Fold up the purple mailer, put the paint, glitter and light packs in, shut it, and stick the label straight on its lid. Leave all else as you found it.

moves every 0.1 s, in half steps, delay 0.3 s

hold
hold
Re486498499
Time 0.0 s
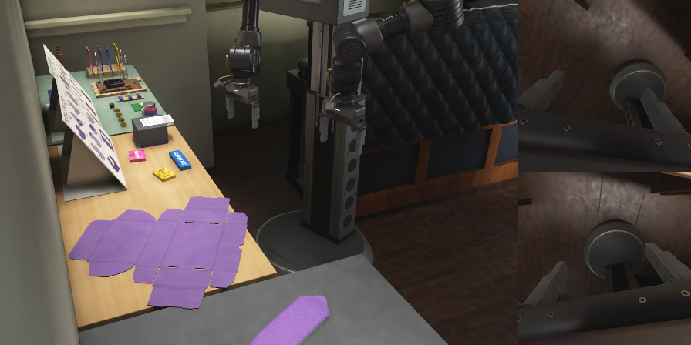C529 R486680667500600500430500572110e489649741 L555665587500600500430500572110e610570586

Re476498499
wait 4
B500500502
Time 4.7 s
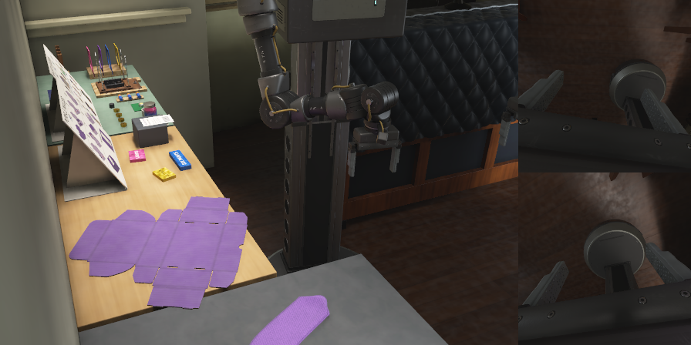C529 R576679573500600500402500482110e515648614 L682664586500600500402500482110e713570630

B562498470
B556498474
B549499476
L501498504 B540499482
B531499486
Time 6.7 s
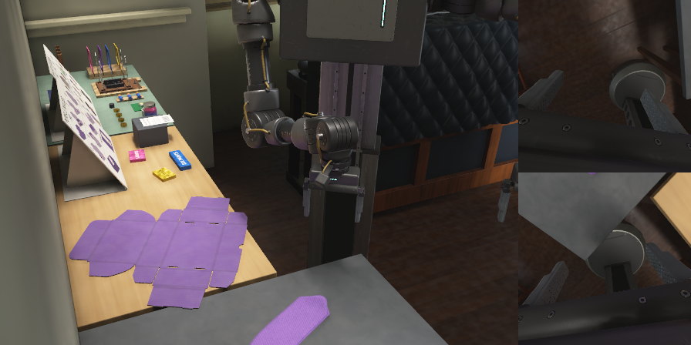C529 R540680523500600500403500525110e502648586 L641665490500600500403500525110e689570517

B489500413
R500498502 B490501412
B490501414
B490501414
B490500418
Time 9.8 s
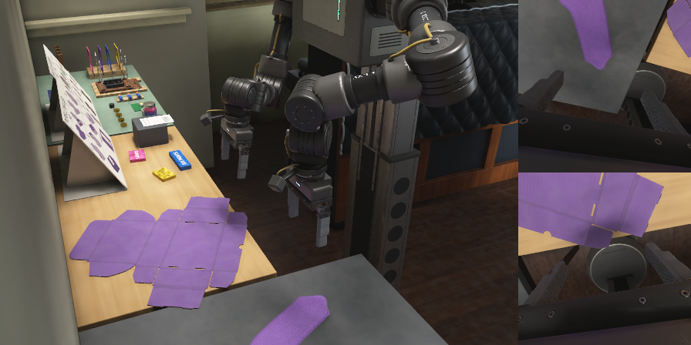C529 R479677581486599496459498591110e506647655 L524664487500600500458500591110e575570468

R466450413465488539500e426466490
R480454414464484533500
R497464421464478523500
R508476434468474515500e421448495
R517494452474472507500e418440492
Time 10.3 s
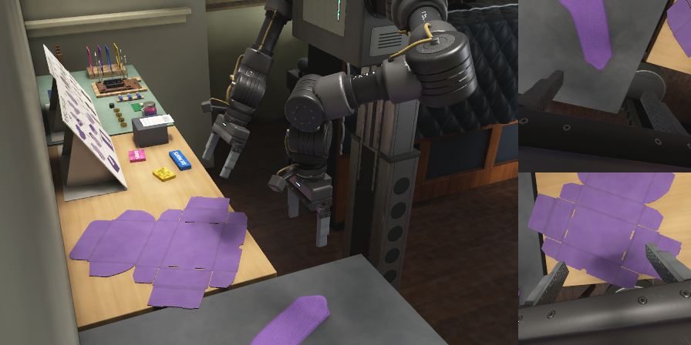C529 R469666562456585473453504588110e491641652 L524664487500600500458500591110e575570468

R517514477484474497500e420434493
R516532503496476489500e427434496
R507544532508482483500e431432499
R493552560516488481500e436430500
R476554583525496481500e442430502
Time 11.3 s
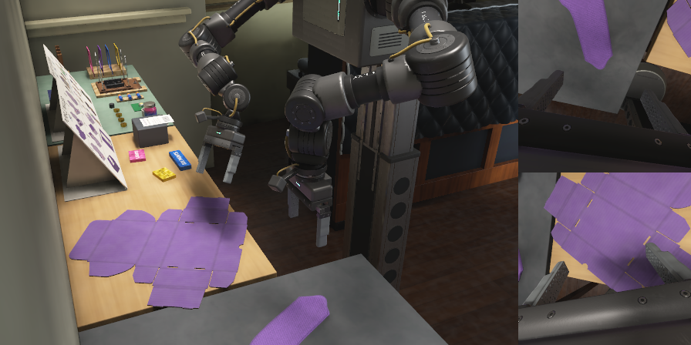C529 R467676567471586459435513575110e456610650 L524664487500600500458500591110e575570468

R456502578525520499500e482462498
R467500558518516500500e488472497
R480498536512510501500
R490498516
hold
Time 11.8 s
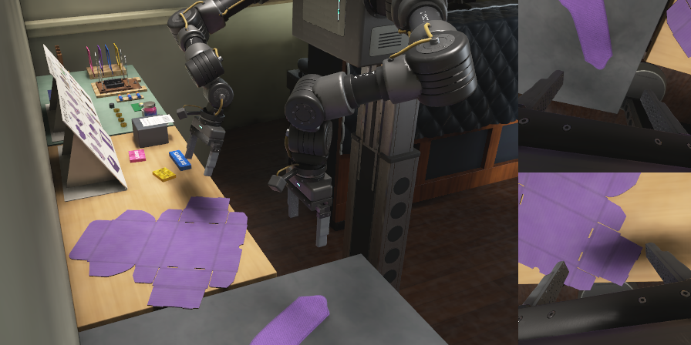C529 R454679589470594485448497585110e448598652 L524664487500600500458500591110e575570468

R500500500
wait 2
L496500501
L475504501499504506500
L434514500495510513500
L385524503489518522500
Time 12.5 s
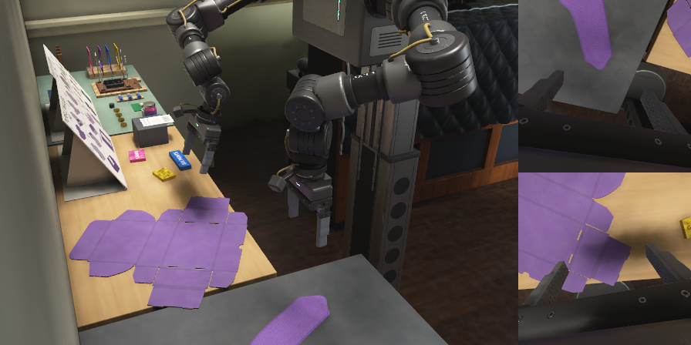C529 R452679593469594489451494587110e447596651 L524665487500600500458500591110e575570468

L336530509485524530500
L305532521482526537500e402558534
L288532533479524540500e398572547
L293532547477520540500e399578558
L308528552477516538500e403576567
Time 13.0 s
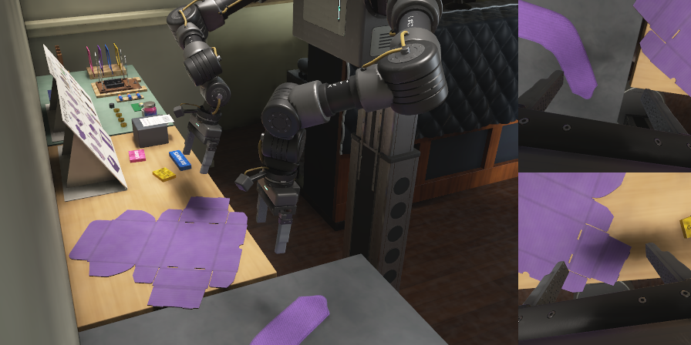C529 R452679593469594489451494587110e447596651 L494670488481598493472501596110e559578472

L343524554479510530500e422570567
L379518547482506525500e440560560
L414514538486504517500e456548550
L450508522490500510500
L479502510495500505500
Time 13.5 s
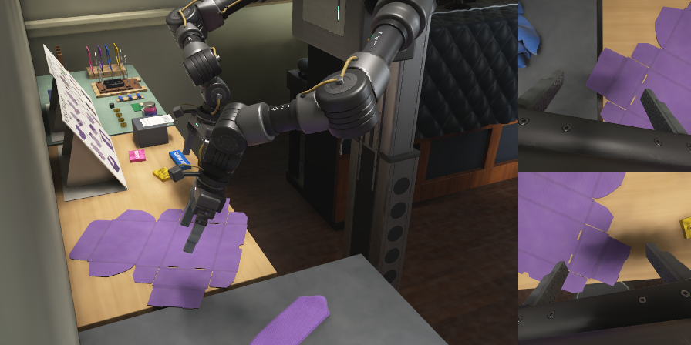C529 R452679593469595489451494587110e447596651 L454677499456588482482511598110e540592484

L495500503
hold
hold
hold
B502500496
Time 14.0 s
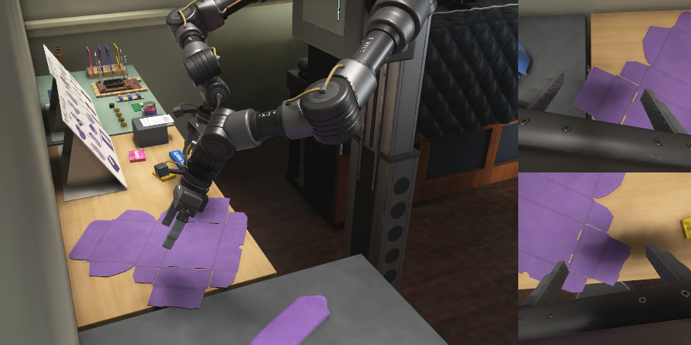C529 R452679593469594489451494587110e447596651 L445678503451584478483516597110e534598491

B507500488
B510500482
B508500485
hold
hold
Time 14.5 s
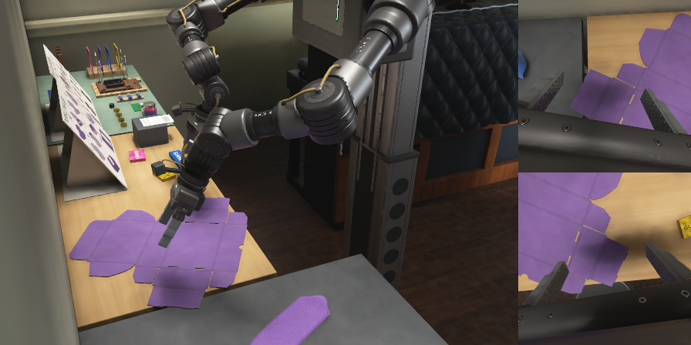C529 R451679594469594490453494588110e446596653 L442678505450584479485516598110e531598491

hold
R496522499500500502460 L499522494500500502460
R482552500500498500460 L488552489500498500460
R471572502500498500460 L481572486500498500460
R471570502500498500460 L481568486500498502460
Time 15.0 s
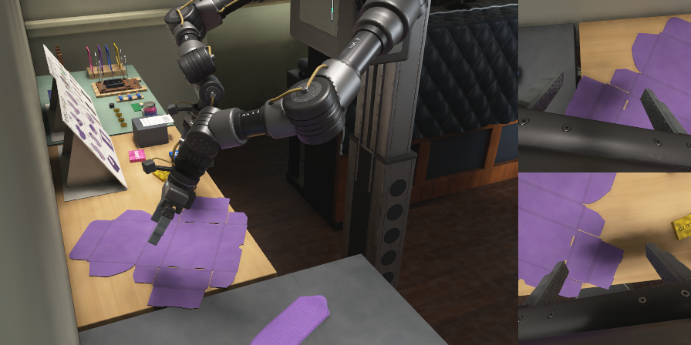C529 R449679596468594490454494589110e445596655 L438678507449584480487516598110e525598491

R477568501500498500460 L487568487500498502460
R482566500498496502460e513526505 L490566488500498502460
R482566500498496502460e514524501 L490566490500498502460
R480568500498498502461e515526495 L486568491500496502460
R482570500500498500500e520530492 L482570496500496502464
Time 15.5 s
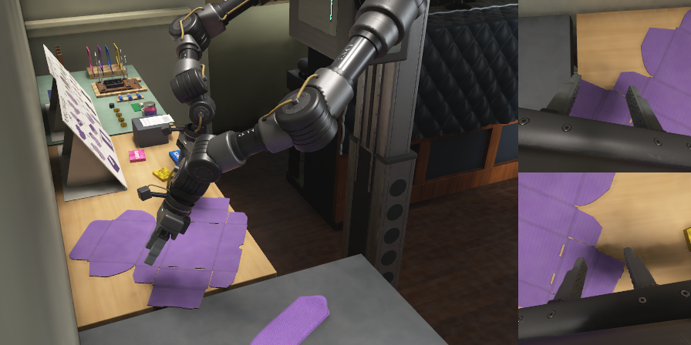C529 R442697596469594490452493588039e449604658 L434696503449584479485515598050e522607500

R484568500e523530491 L484568497
R491552502e518522492 L492552500
R498534502498498502500 L498532500
R502518500 L502518500
R502514498 L502514500
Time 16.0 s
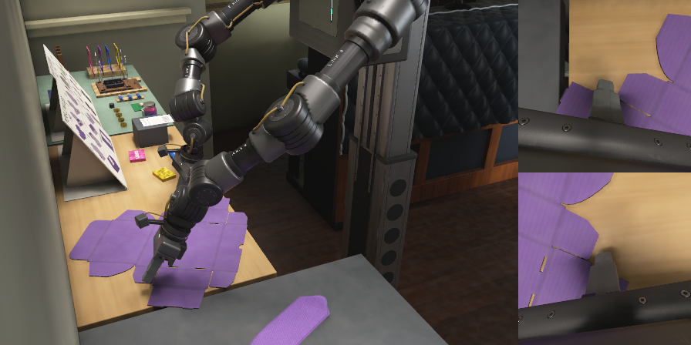C529 R438713596469594490451493587000e453611655 L430712502449583478483515597000e516616515

R500508498
L500504500
hold
hold
hold
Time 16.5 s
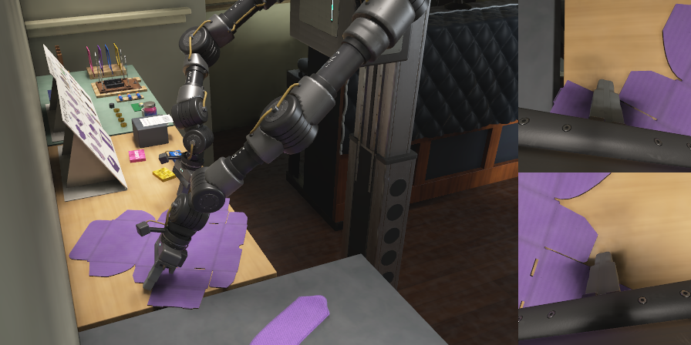C529 R438716596468594489450494587000e455613655 L431715502449583478482515597000e515618520

hold
hold
L498500502
hold
hold
hold
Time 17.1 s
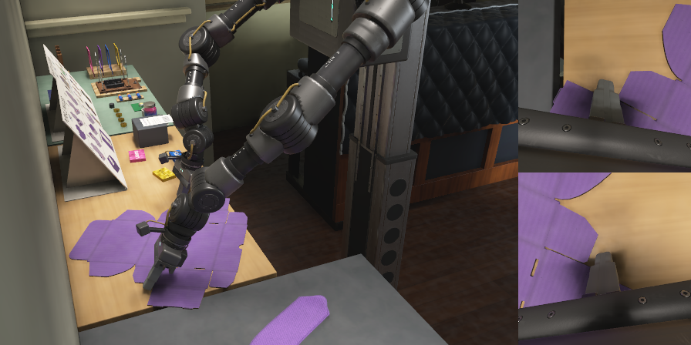C529 R438716596468594489450494587000e455613655 L430716502449583478482515597000e515618520

R508498492 L510498508
R516496485500500498500 L523498517501500496500
R513496497 L538500525504500493500
R502498519502500498500 L543500528505500489500e520490464
R494502538503500497500 L552504534505500485500e521492468
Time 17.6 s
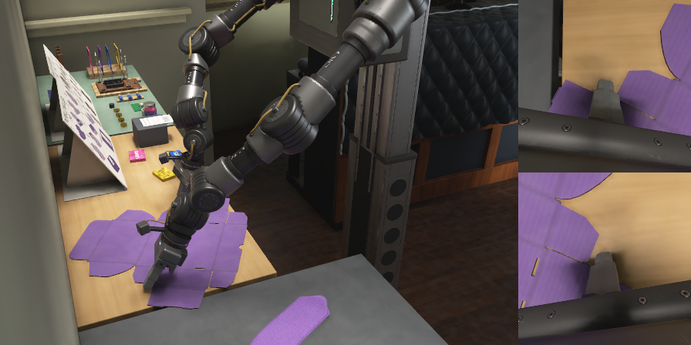C529 R439716595469594489450494587000e455613654 L432715504450583478482516597000e517618517

R493502539 L557504541506500483500e519494471
R493500543501500496500 L565504547508500483500e523498470
R497500542501500496500 L571504548508500483500
R497498542503500497500 L575504551508500483500
R499500541503500497500 L574504553505500485500
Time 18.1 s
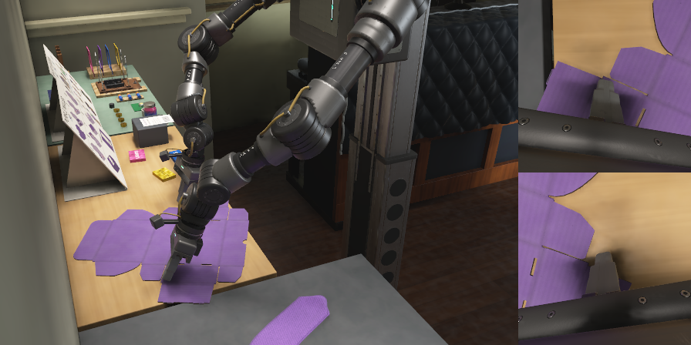C529 R439716601470595490450494587000e454612658 L443715511458589481483514598000e521616510

R498500538501500496500 L574504555505500485500
R497502540501500496500 L573504557505500485500
R501502535501500496500e490492526 L570504554505500487500e518510494
R501500531501500496500 L564504553505502489500
R501498525501500496500 L559504548504502491500
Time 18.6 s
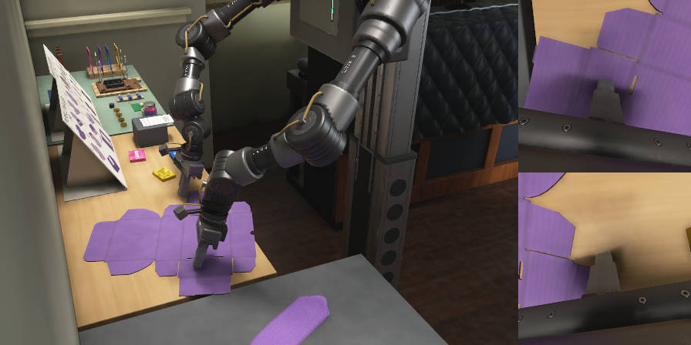C529 R438716611473596491450494586000e451611667 L460716524470594485485510598000e528618505

R501500523 L550504542504500491500
R501500513 L531502525
L514502511
hold
R500500500
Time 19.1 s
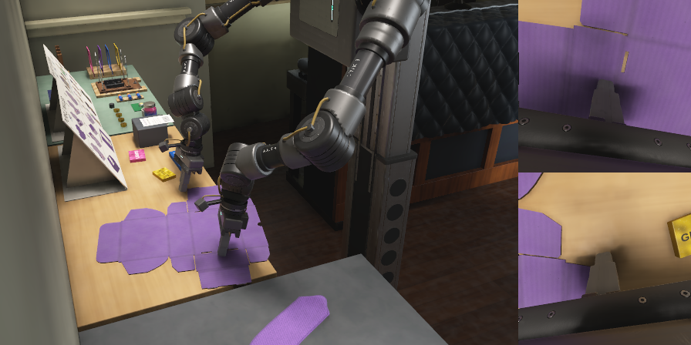C529 R438716618476597492450495586000e449610674 L475716536478597489486508599000e533621504

hold
R500492500 L498494500
R500480500 L498482500
R499476477 L487476485500500502500
R497486438499500504500 L466484460499500506500
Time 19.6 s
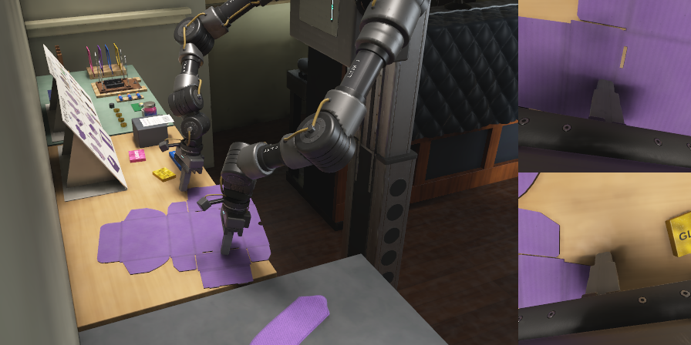C529 R438716618476597492450495586000e449610674 L476716536478597489486508599000e533621504

R498498426499500506500e513504433 L449496435496500507500e489478485
R500502453 L440500427496500509500e486478489
L436498427495500511500e483478492
L439498431495500511500
L450496446
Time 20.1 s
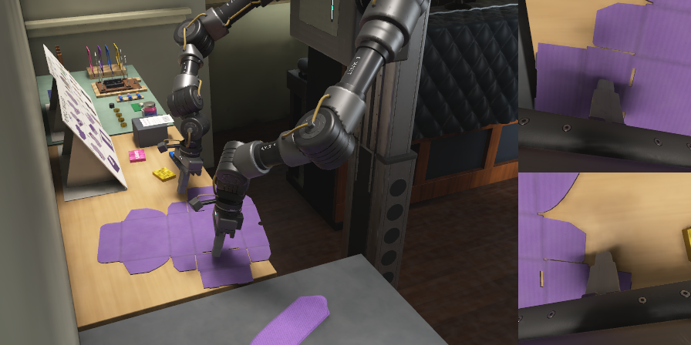C529 R438713608474596491450494586000e450609667 L469713528475596487486509599000e532618502

R500500502 L475498472499500504500
hold
L503500497
hold
R500502500 L500502500
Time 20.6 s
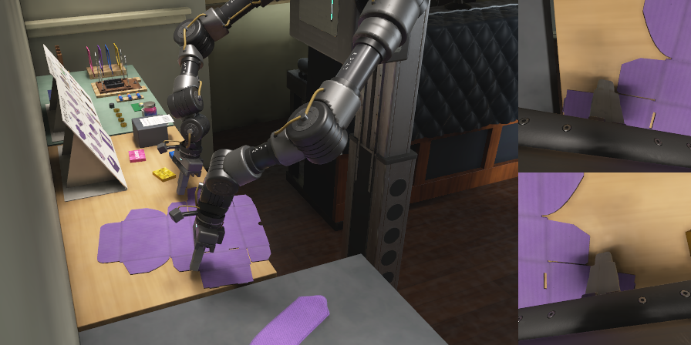C529 R438713608473596491450494586000e450609665 L458713515469594485485510598000e529615501

R496512501 L497512503
R494522501 L496522501
R493522503 L496524501
R498518502 L498518500
R500510500 L500510500
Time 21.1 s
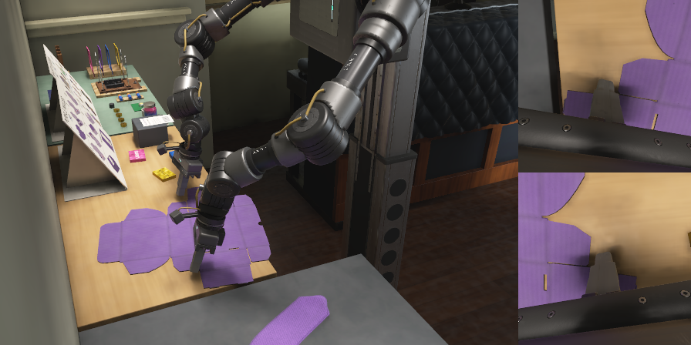C529 R437714607473596491450494586000e450610665 L458714515469594485485510598000e529615501

L502506500
R502506500
hold
hold
R515504489 L510504508
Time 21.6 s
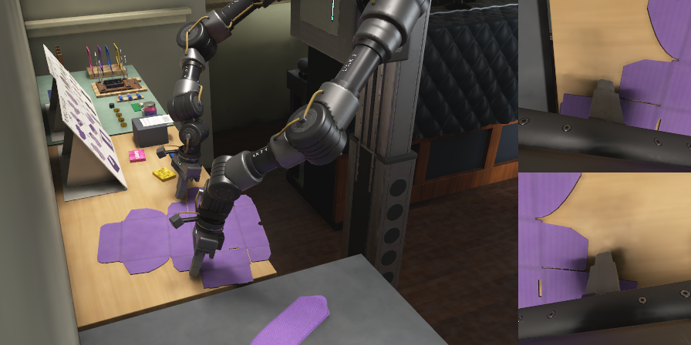C529 R437717608473596491450494587000e451611664 L457716515468594485485510598000e528617504

R524500483 L519502516
R525500487498500498500 L527502524501500496500
R512500503 L531502527
R500500518500500498500 L534502530501502494500
R496500526501500496500 L535504534502502492500
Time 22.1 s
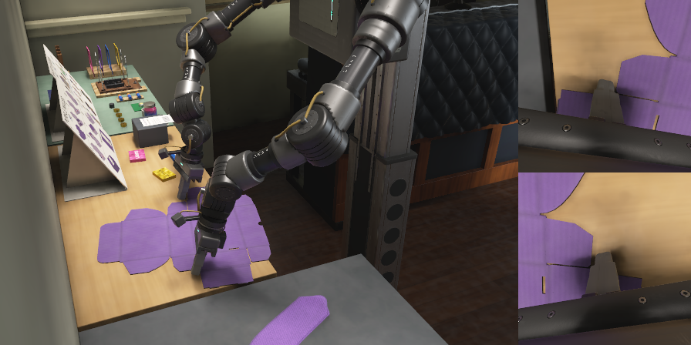C529 R439717606473596491450494587000e452612663 L459716517468594485485510598000e529617503

R494500529 L538504539504500491500e504504501
R494500529 L540504542504500491500
R494500525500500498500e492492517 L540504544504500491500
R496500526 L540504542504500493500
R497500522 L537504539503500495500
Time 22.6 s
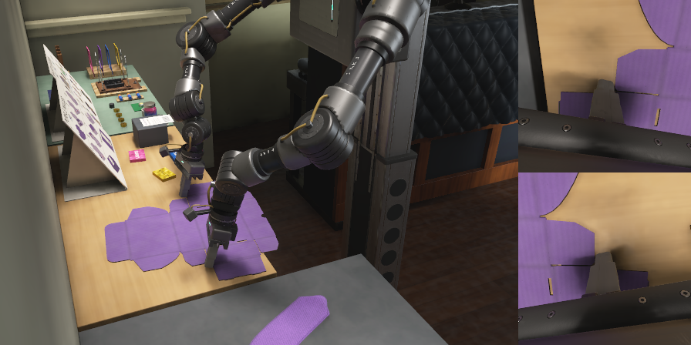C529 R439717611475596491450495587000e451612668 L468716525474596487485510598000e532618502

R500500518500500498500 L530504533
L520502523501502496500
R499500504
hold
hold
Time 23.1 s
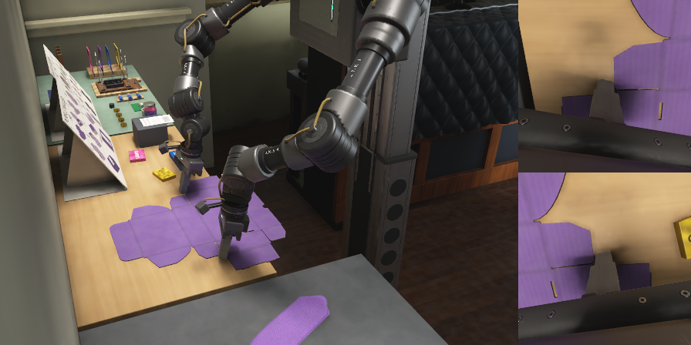C529 R438717616476597492450495587000e450610671 L475717533477597488485509599000e534620503

R500500498 L500502500
R500498498 L500500498502500500540
R497484495 L499490496502500500540
R494472490 L498476498500500502540
R491472484491508494500 L499464522497506512540
R491482474482514488500 L506460557499512524540
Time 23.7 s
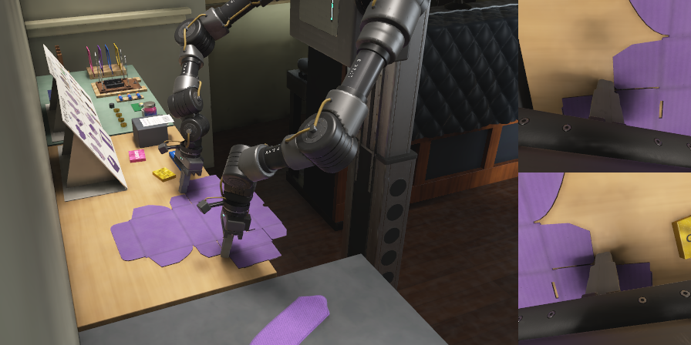C529 R438716616476597492450495587000e450610671 L476717534478597489486508599000e534621503

R493488466475518484500 L510462584499518533540e529502482
R494490464475518484500 L509462590498518536540
R484492480476520487500 L515466573497518534540
R482492480478520487500 L516468575497518534531
R483496482478518487500e500502518 L514474575497518532500e463488512
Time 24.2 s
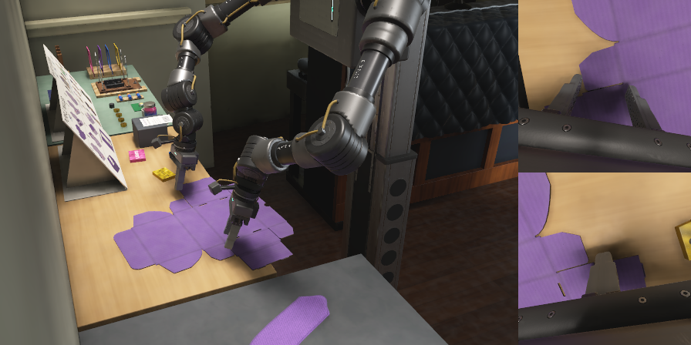C529 R435711611483597483460509591000e448609675 L478708545460591489495510599077e539620499

R482496480478518487500 L510482576495516532500e428488537
R481498484478518487500 L502490576495516532500e413498569
R479500483479518485500 L497496577495518534500e428524595
R479504485479518485500 L495496579495518534500e461548604
R481506486478520487500 L497502579495516534500e498568602
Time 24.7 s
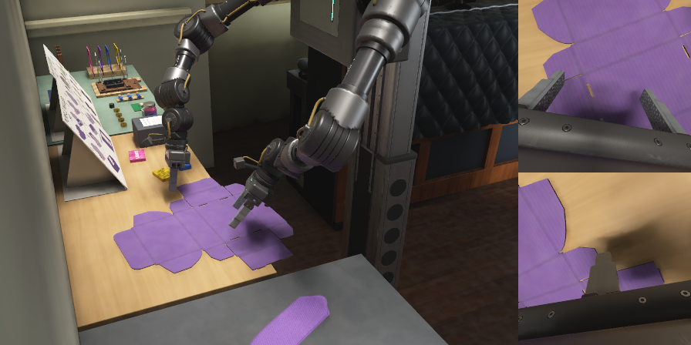C529 R431710607489595469476527593000e448609679 L481703561438578493505513599108e534619501

R480508487478520487500 L498524567496512526500e533574581
R480510489478518487500 L499552553499506516500e558572562
R479514491478518487500 L499564531e563558538
R479514491476518487500 L499558514e554542524
R488512489471510492500 L500536502e535522510
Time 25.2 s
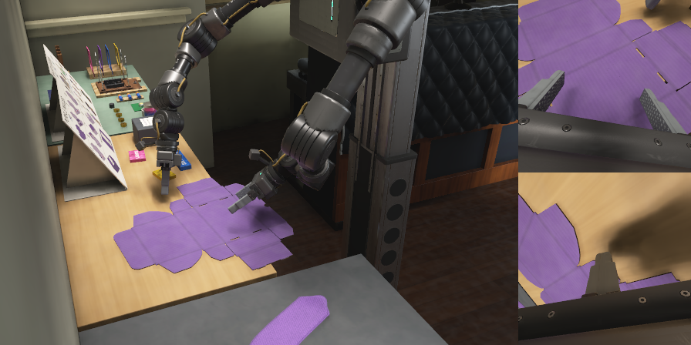C529 R426712603494589454495546589000e451613682 L481705579421562500515519597108e527630522

R496508483464500498500 L500518498
R503506468461492502500
R505504450458490503500
R504502435461490502500
R504500433463490502500
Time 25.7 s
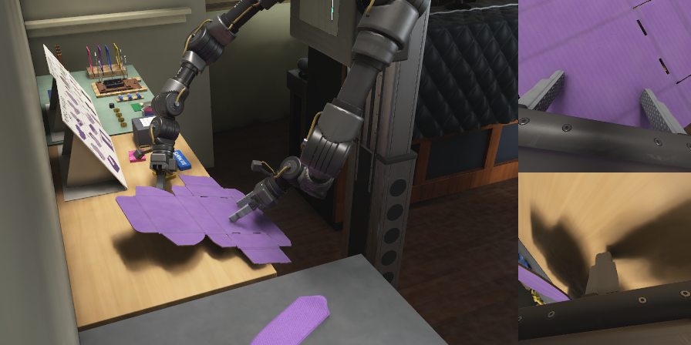C529 R423714600496576435505566575000e455619683 L481714583420560500515519597108e537638528

R504498454475494501500 L498504498513500497500e514500481
R503498478 L498504498528500494500e529498459
L499506496538498494500
L497506495540496494500
L491504496532486495500
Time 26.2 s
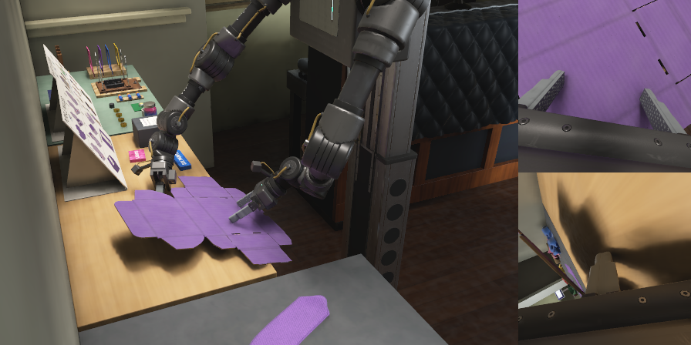C529 R425714587501554416500584554000e464627666 L481714582421561506515510598108e540638524

L487504495524472495500
L484508497515462497500
L482512496507458497500e508528557
L482516496499460496500e500526567
R498498498498498500500 L482520498493462494500e494524574
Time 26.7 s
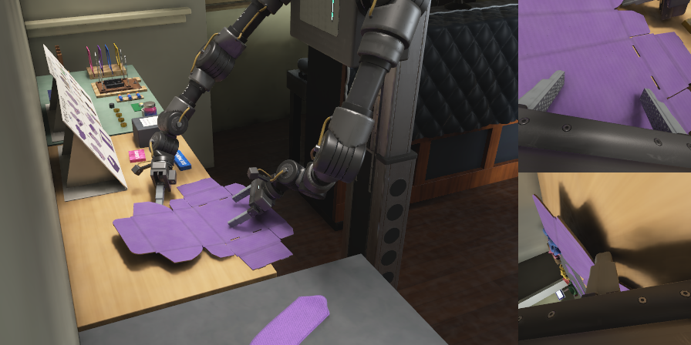C529 R425714588501555416500584555000e464627666 L478713582420560509503489599107e544638520

R502484500492492507500 L488522497489474494500
R506470501487484513500 L496524499487486493500
R505472503489486512500
hold
L506518493501500494500
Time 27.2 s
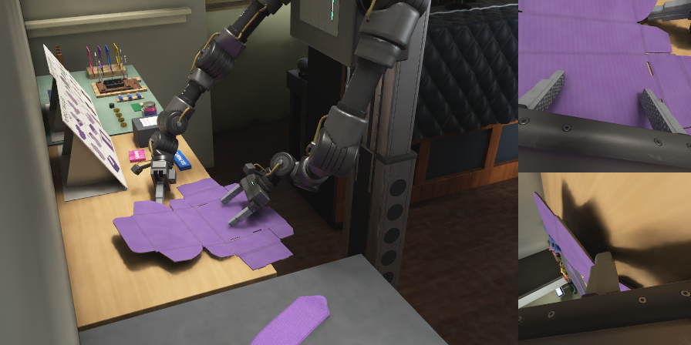C529 R425712588503551414493586551000e463627669 L474715581422560480475500597108e542644539

hold
L503518497
hold
R497496497
R493490494498498500500
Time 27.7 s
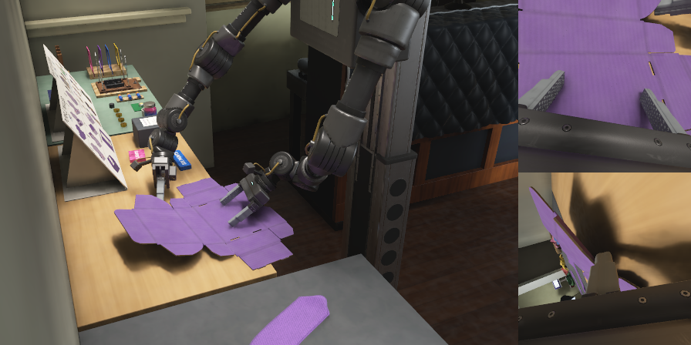C529 R426710588504550413490586549000e463626671 L474715582422559480475500597108e542644540

R493478494495492503500 L503518495
R498468498492482510500
R508458502487476512500
R519454508487472503500
R521458509491474496500
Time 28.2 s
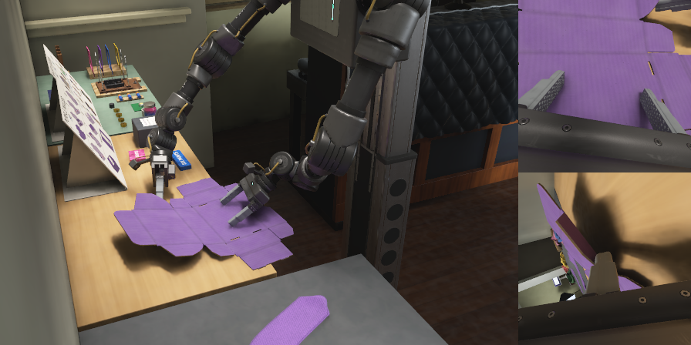C529 R425708588507548413487587547000e462625671 L474715582422559480475500597108e542644540

R513474505
hold
R500502502
L503518497
hold
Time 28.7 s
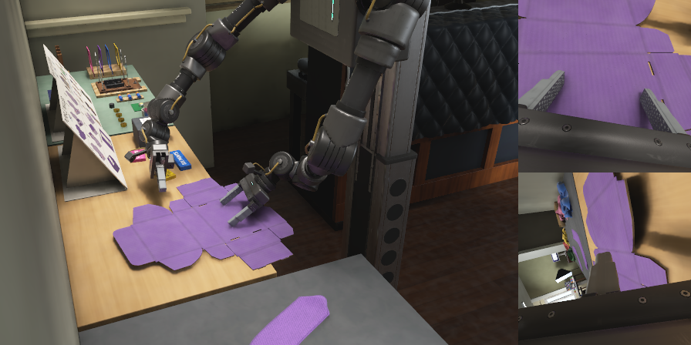C529 R429699589521542412477590538000e457621674 L474715582422559480475500597108e542644540

hold
R497504497
hold
R497504497
hold
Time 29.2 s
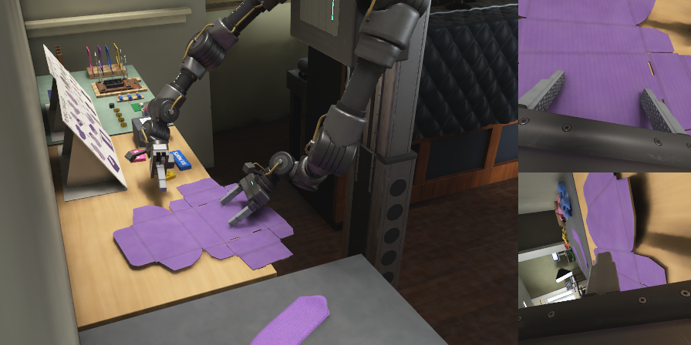C529 R429699589521542412477590538000e457621674 L474715582422559480475500597108e542644540

hold
hold
R491504514505506497500 L503504495
R483506531509514496500 L505492495499500494500
R478508542513520495500 L510488494493510494500
R478510542513520495500 L519486496486520497500
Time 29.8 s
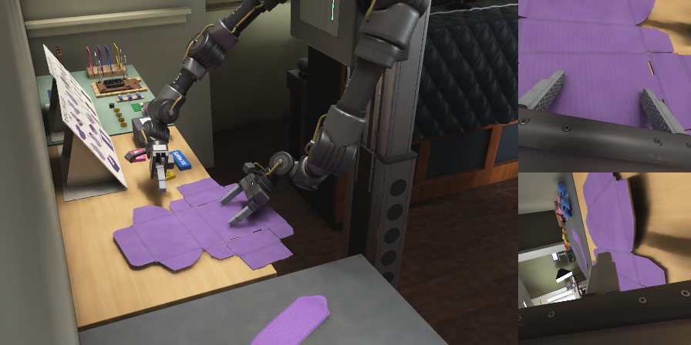C529 R429699589521542412477590538000e457621674 L474715582422559480475500597108e542644539

R484518537515520495500 L530492494482526498500
R488530526515520495500 L532492495482528498500e515496470
R492538510515520495500 L530494494482530498500e525500469
R494544501513520495500 L528496494482528498500e529502470
R497546493513520495500 L517512498488518499500
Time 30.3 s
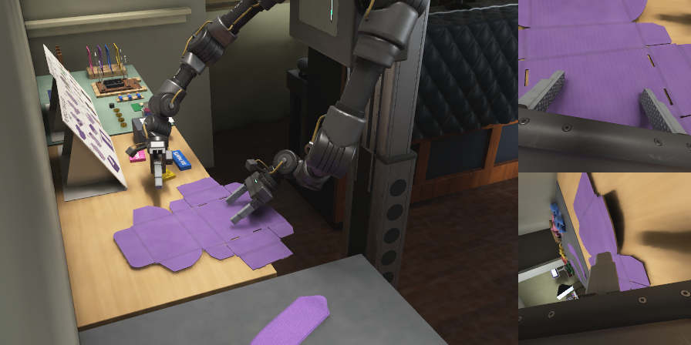C529 R424703598510552415488586551000e457621686 L479712581422560485488509599108e543643533

R501546488511518494500 L506526499
R504530462503510497500 L500526500
R510518435494502499500
R518506408489498502500
R521502404489498502500
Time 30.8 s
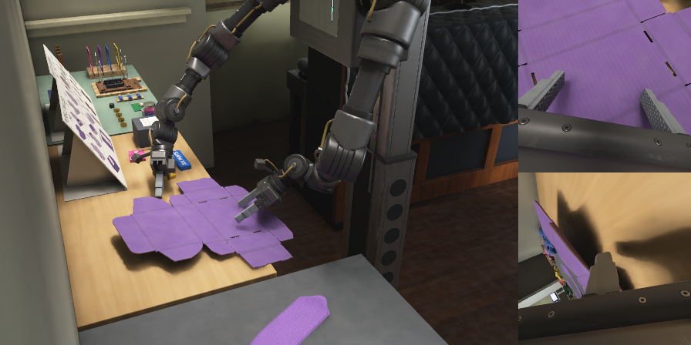C529 R423712598500560420500580560000e460624682 L483713580420560491504519598108e547643530

R517500432
R506500473
hold
hold
hold
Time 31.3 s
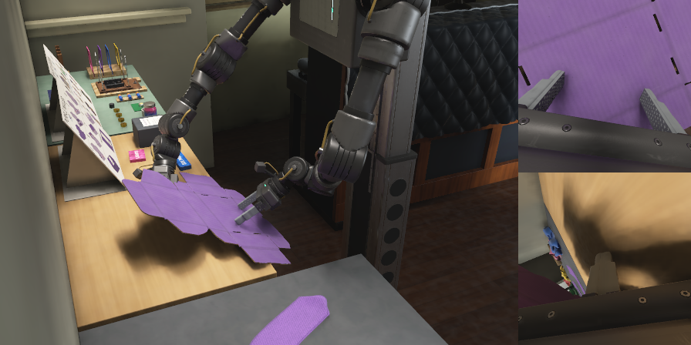C529 R427714579500555416500584555000e466628661 L483715580420560492504519598108e547644531

hold
hold
R500500500
hold
hold
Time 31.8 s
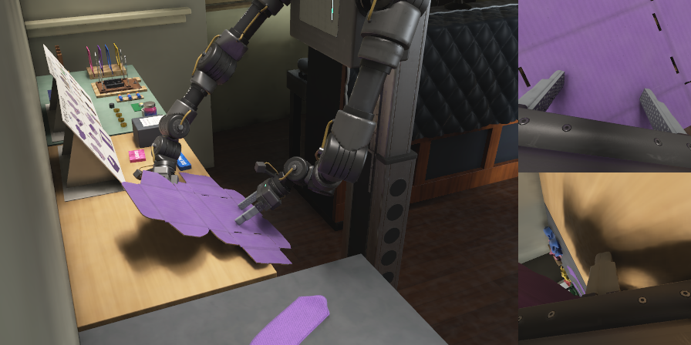C529 R427714579499555416500584555000e466628661 L483715580420560491504519598108e547644531

L500504498517500498500
L500504498531500497500
L498504498542498497500
L497502495539496498500
R500500500 L491502494531484499500e509496486
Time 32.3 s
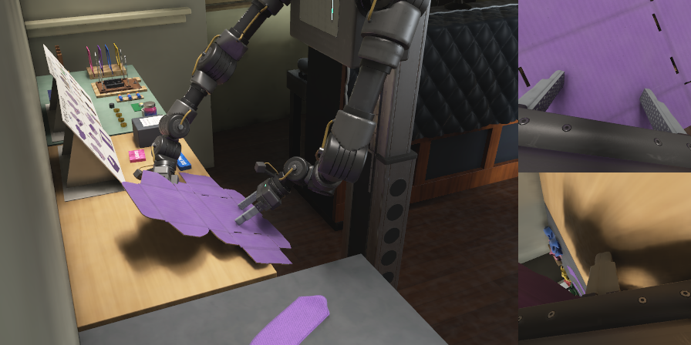C529 R427714579500554416500584554000e466628661 L483715580420560493504517599108e548644529

L487504495523470499500e506510518
R498500500 L482508498515462499500e504520548
Re498498502 L482512496507458497500e503526562
L482516496499460496500
R498498498498498500500 L484520497495462495500
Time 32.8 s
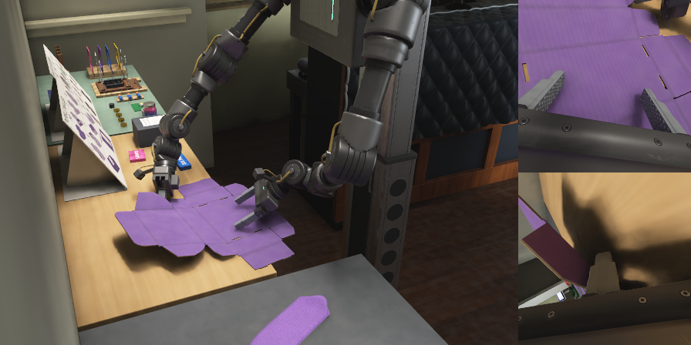C529 R427714580499555416500584555000e466628661 L482713579420560501495491599107e550642523

R500486498492490507500 L490522498491476494500
R503474497487484512500 L498524500490488492500
R502478498490486510500
hold
R499498496500498502500 L505518495501500494500
